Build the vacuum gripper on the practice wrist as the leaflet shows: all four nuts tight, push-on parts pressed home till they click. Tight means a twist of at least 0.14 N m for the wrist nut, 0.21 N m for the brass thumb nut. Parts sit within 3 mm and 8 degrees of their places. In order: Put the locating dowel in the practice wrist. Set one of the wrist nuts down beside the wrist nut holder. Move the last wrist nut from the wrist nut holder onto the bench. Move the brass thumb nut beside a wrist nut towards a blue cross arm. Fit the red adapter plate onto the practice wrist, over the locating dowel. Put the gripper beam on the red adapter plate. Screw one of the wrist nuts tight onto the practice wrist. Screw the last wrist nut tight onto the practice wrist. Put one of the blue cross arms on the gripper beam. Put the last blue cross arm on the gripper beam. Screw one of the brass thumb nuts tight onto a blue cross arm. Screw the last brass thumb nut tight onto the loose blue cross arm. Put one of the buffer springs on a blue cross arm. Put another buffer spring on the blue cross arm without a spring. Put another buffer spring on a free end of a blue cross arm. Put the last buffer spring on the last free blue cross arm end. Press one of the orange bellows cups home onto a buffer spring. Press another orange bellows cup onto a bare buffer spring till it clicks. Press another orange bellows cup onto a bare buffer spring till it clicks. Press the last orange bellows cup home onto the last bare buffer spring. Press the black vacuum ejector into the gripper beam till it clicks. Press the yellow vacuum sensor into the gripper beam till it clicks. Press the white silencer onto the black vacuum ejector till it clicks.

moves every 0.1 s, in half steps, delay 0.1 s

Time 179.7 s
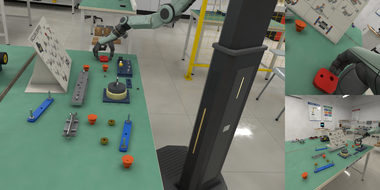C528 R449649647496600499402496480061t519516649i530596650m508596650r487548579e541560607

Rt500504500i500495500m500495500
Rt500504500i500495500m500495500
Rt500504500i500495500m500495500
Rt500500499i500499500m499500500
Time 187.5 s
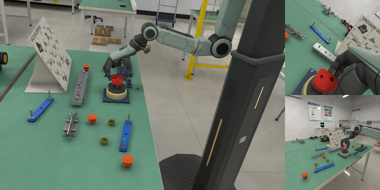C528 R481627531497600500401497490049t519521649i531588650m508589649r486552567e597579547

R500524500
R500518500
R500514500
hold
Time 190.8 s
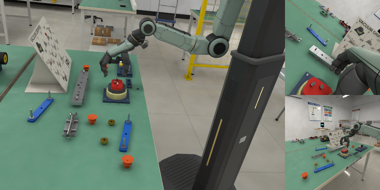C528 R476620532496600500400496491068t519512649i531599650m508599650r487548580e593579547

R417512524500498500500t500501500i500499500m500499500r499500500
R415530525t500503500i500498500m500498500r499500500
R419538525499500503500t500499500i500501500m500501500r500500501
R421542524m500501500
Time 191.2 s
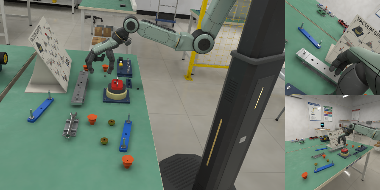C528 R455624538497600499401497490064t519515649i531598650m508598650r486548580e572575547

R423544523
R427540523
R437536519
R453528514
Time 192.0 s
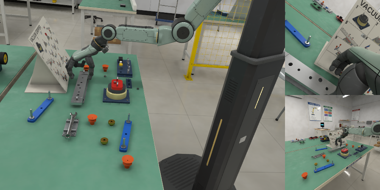C528 R435636544497600499401497490066t519514649i531599650m508599650r487548580e551566549

hold
hold
R502514487
R503528477501500502500
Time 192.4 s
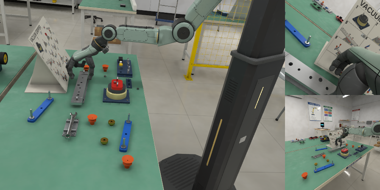C528 R435636543496600499401496490066t519514649i531599650m508599650r487548580e551567549

R503532477
R503530482
R502528492
R502524499
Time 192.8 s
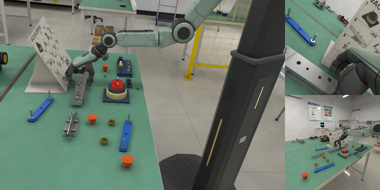C528 R435644539496600500401496490066t519514649i531599650m508599650r487548580e551566547

R500514500
hold
hold
hold
Rt500502500i500498500m500498500
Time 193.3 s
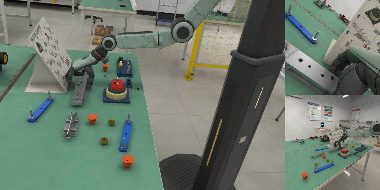C528 R435646539495600500401495490066t519514649i531599650m508599650r487548580e550566547

Rt500505500i500495500m500495500
hold
Rt500504500i500495500m500495500
Rt500504500i500495500m500495500
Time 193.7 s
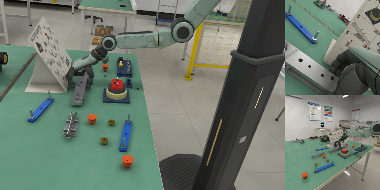C528 R435646539495600500401495490057t520518649i531594650m508594650r487548580e550566547

Rt500504500i500495500m500495500
Rt500504500i500495500m500495500
Rt500504500i500495500m500495500
Rt500504500i500499500m500499500
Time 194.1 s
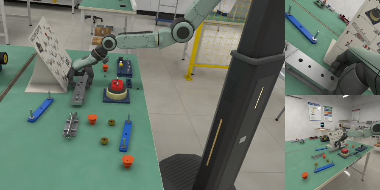C528 R435646539495600500401495490047t520523649i531588650m508588650r487548580e550566547

Rt499500500m500501500
Rt501513497i499493498m500494498r500500498
Rt502527493i499485497m499486496r500500496
R500498500t504537489i498479495m499481494
R500490500t503535489r500500496
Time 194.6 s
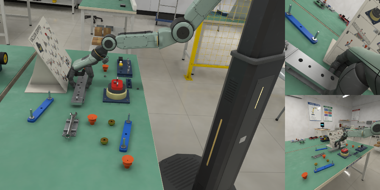C528 R435646539495600500401495490042t520526648i531587650m508587649r487548577e550566547

R500482500t503536489i498480495m500481494r500500497
R498480501r500500497
Rt504537488r500501497
R500492500
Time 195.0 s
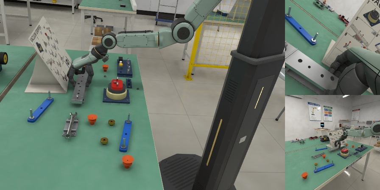C528 R435644539495600500401495490042t519525649i531586650m509586650r487549573e551566547

Rr500501497
R502492499
R515478498r500501497
R532460495
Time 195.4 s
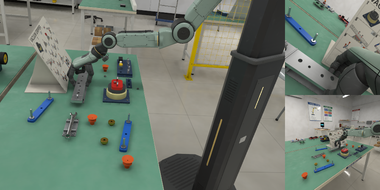C528 R436643539496600500401496490042t520525649i531586650m509586650r487550570e551566547

R549452492
R563454488r500501499
R569456487
R571458486
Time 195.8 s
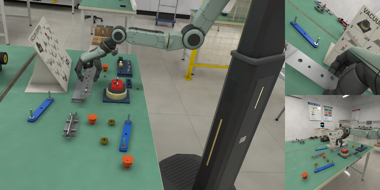C528 R447634537495600500401495490042t520525649i531586650m509586650r487551568e563572547

R572460487501500497500
R572460487
R573460486
R573464486
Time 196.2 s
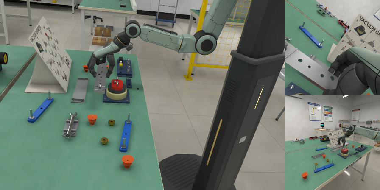C528 R465624534495600500401495491042t520525649i531586650m509586650r487551568e583578547

R573472486
R569484487
R550502491
R529516494
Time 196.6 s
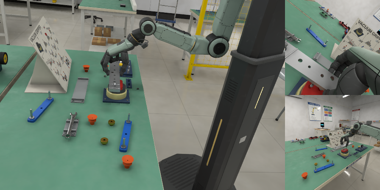C528 R479621531495600500401495491042t520525649i531586650m509586650r487551568e596579547

R512514497
hold
hold
hold
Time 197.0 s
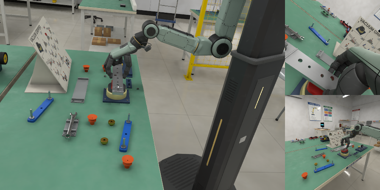C528 R481623531496600500401496491042t520525649i531586650m509586650r487551568e598579547

hold
hold
R500504500499502498500
R503512501
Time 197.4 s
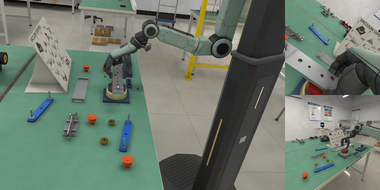C528 R481623531496600500401496491042t520525649i531586650m509586650r487551568e597579547

R503514501
R503512501
R500504500
R500498500
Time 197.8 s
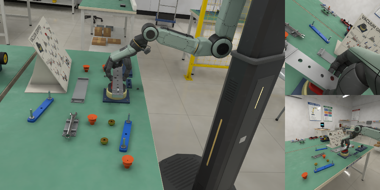C528 R481627531497600500400497491042t520525649i531586650m509586650r487551568e598579547

hold
hold
R500506500
R500516500500498500500
R500516500
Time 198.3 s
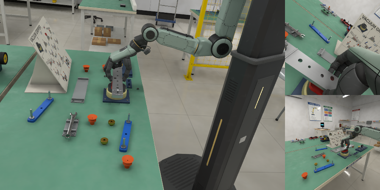C528 R481628531497600500400497491042t520525649i531586650m509586650r487551568e598579547

R500510500
hold
hold
R500500500t503529492i499486497m499486496
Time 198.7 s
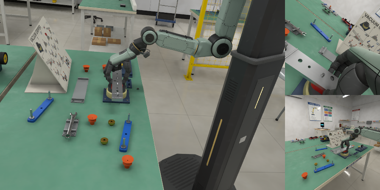C528 R481631531497600500401497491042t520525649i531586650m509586650r487551568e598579547

Rt501510498i500495499m499495499
Rt500499500i500501500m500501500
hold
Ri500501500m500501500
Rt500501500i500501500m500501500
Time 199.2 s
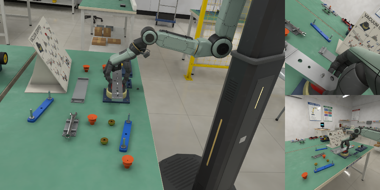C528 R481631531497600500401497491047t520522649i531588650m509588650r487551568e598579547

Rt500498500i500503500m500503500
Rt500494500i500507500m500507500r500499503
Rt500490500i500509500m500509500r500499506
Ri500509500m500509500r500499506
Rt500496500i500505500m500504500r500499507
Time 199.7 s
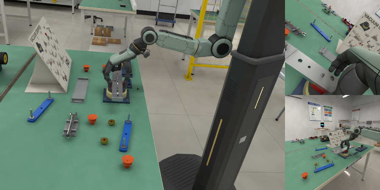C528 R481631531497600500401497491064t520514649i531597650m509597650r487550573e598579547

Rr500499506
R500498500r500499505
R500488500
R500478500
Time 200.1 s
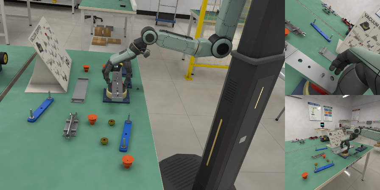C528 R481631531497600500400497491067t520513649i531599650m509599650r487549579e598579547

R500476500
R500478500
R500488500
hold
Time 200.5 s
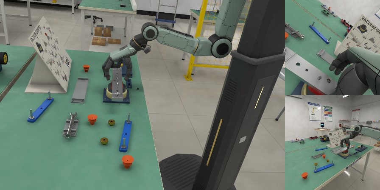C528 R481626531497600500401497491067t520513649i531599650m509599650r487549580e597579547

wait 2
Rt500498500i499504501m499495498
Rt500490501i495512501m498478487
Rt500480500i492517500m498462467
Rt500478499i491517499m500462453
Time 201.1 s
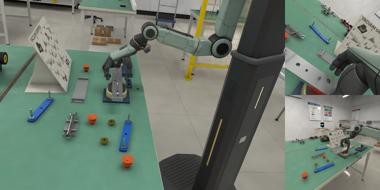C528 R481626531497600500400497491069t520507650i528607651m507583642r487549580e597579547

Rt500484498i493514498m501478456
Ri496508498
hold
Rm500499496
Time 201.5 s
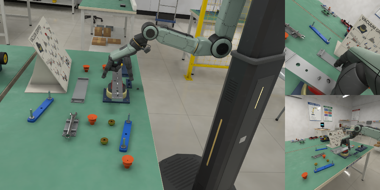C528 R481626531497600500400497491082t520488648i520625649m508553592r487549580e597579547

R500498504t500501500i500493501
R504496526500502500500t500505501i500490502m500500499
R507494550500504500500t500508501i500488501
R508492575501506502500t500510501i500490500
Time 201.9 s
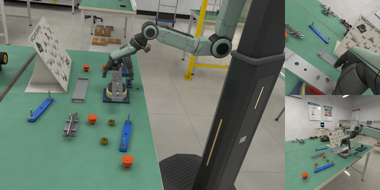C528 R481625533497600500400497491077t520489648i520618650m508552590r487549580e598579547

R506488592501508502500t500510500i500489500
R500486600500508500500t500510500i500490499
R489486602500508500500t500511500i500489493
R475488599503508501500t500510499i501490488
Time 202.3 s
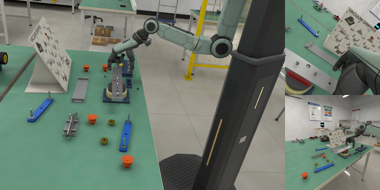C528 R482622555496600499400496497055t520503649i520602649m508553590r487549580e597579548

R463492597503508501500t500510493i502491484
R450502591502510499500t501511485i502491487
R444516582502510499500t502510482i502491493
R441534573501508502500t501508487i501490498
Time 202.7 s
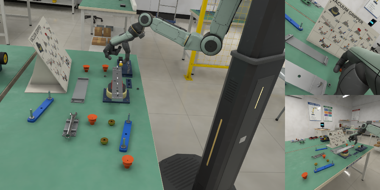C528 R474622574496600500400496503036t521516642i522590633m508553590r487549580e587578552

R443552560501508502500t501508494i501494500
R457568542503508501500t500509498i500495500
R473576525504508502500t500509499i500496500
R487566513502506503500
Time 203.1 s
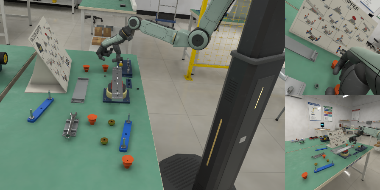C528 R462635588496600500401496509019t522529629i523580631m508553590r487549580e573575559

R497546502501504502500t500501500
R499524498t500501500
R499506498501502502500t500502500
Rt501502499i501497499m500500499r500500499
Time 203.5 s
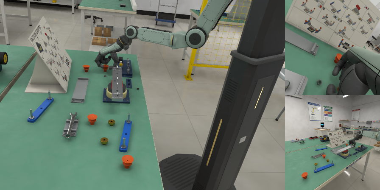C528 R460644589496600500401496512014t522532629i523578631m508553590r487549580e572574559

Rt500501500i500500499m500500499r500499500
Rt500498500i500503500m501500500
R504490502t500495500i499507500m500500501r500500501
R507478508t500493500i499508500
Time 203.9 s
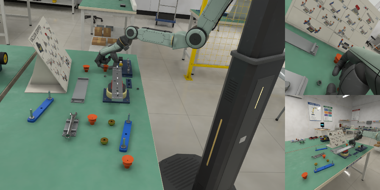C528 R460643589495600501401495512013t522533629i523579630m508552589r487548580e573575559

R508476509t500494500
R506482506
R502490503
hold
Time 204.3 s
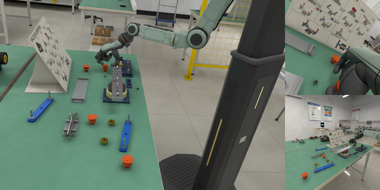C528 R462639591495600501401495512023t522527629i522586630m508552590r487549580e574575559

hold
hold
R495510496500490500500t500502500i500498500
R491520493500478500500t500505500i500495500
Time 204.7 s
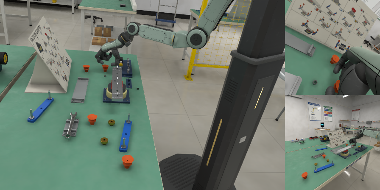C528 R462638591495600501401495512024t522527629i522586630m508552590r487549580e574575559

R490524495500476500500
R489520497501480502500i501495500
R495510499t500502500i500496500
R499500498500496500500
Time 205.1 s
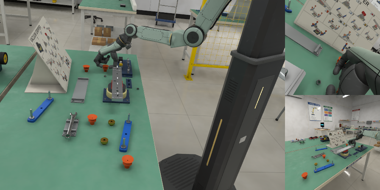C528 R459643590495600500400495496017t522531629i523581630m508552590r487549580e570573561

Rt500502500
R500500500t500500499i500498499m500500499r500500499
R500504500t500499500i500499500
R501516490498502501500t500499500
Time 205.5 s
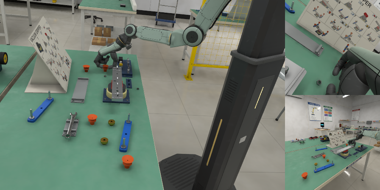C528 R459643589495600500400495494013t522533628i523578630m508552590r487549580e569573561

R501528478t501506498i501494498m500500498r500500498
R503532477t500501500i500501500m500500501r500500501
R501530483t500501501m500500501r500500501
R499530491
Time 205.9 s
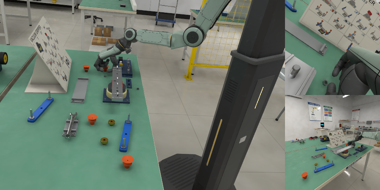C528 R460649586495600500400495495009t523536627i524575629m508552588r487549579e570574560

R499526498
R500514500
hold
hold
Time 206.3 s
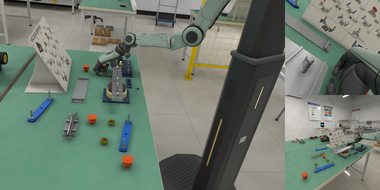C528 R459654585495600500400495495012t522534629i523578630m508552589r487549580e568573561

Rt500502499i500499500
Rt500505499i500495500
Rt500505500
Ri501495500
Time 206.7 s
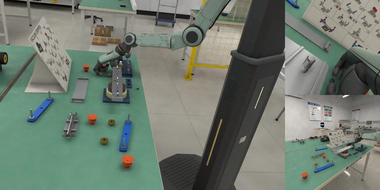C528 R460654585495600500400495495008t522537628i523576630m508552589r487549580e569573561

Ri501495500
Ri501495500
Rt500501500i500495500
Rt500503500i500495500
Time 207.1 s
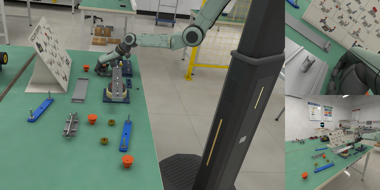C528 R460654585495600500400495495003t522540629i525571631m508552589r487549580e569573560

Rt500504500i500495500
Rt500501499i500499499
Rt500503498i500498498m500500497r500500497
Ri501497497m500500496r500500496
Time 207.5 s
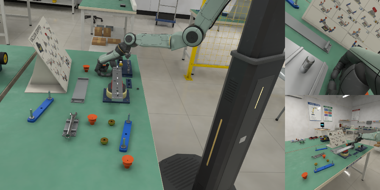C528 R459654585495600500400495495000t522541630i524568631m508552589r487549580e569573560

R501500502t501504498i501496498
R500492500i501495498m500500496r500500497
R500486500t501505498m500500496r500500497
R500482500t500505498m500500496r500500497
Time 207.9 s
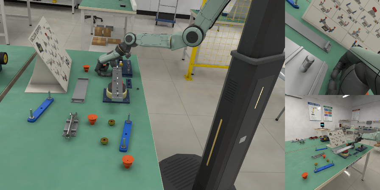C528 R460653585495600500400495495000t523541629i525568630m508552585r487549576e569573560

R500482500m500500496r500500497
Rm500500496r500501497
R498496501
Rm500501497r500501497
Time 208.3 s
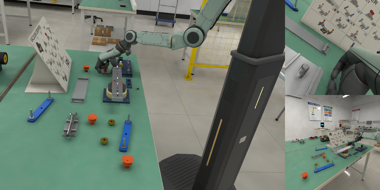C528 R460650585495600500400495495000t522541629i525568631m508553580r487549572e570574560

hold
hold
R500490500m500501499r500501498e500490500
R500474500e500474500
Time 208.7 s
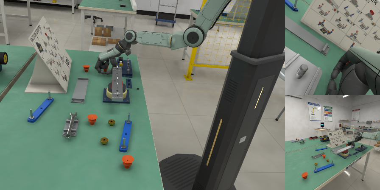C528 R460650585495600500400495495001t522541629i525568631m508554577r487550569e570573560

R500464500e500462500
R502466499e500462500
R502476499e500474500
R500490500
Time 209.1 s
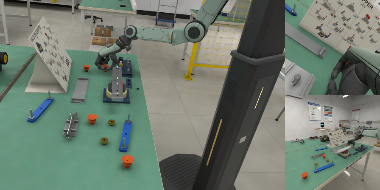C528 R460642585495600500400495495001t522541629i525568631m508554576r487551567e570565560

hold
hold
hold
hold
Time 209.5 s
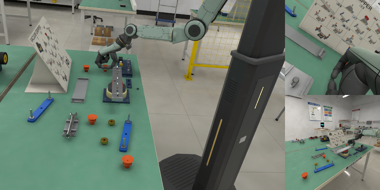C528 R459642585495600500400495495001t522541629i525568631m508554576r487551567e570565560

R502476496500494500500
R504452491500484500500
R510436478500478500500
R519432458499472498500
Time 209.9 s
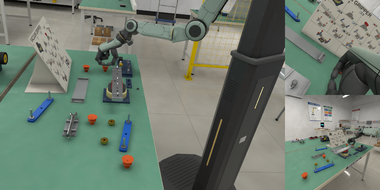C528 R460635583494600500401494487001t522541629i525568631m508554576r487551567e571566560

R526442435499468498500
R532460420499468498500
R536478413499468498500
R536488408497468499500
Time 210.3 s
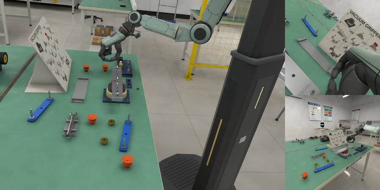C528 R468623566495600499407495462001t522541629i525568631m508554576r487551567e578568555

R538496407497468499500
R537500410499468498500
R534506417499470498500
R530510426497472499500
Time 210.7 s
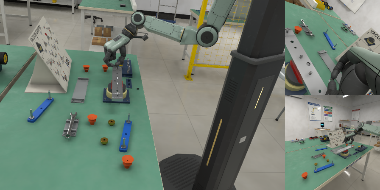C528 R475623549496600498417495444001t522541629i525568631m508554576r487551567e582569552

R521516445497478499500
R514518466497486499500
R507512484498492501500
R502504496
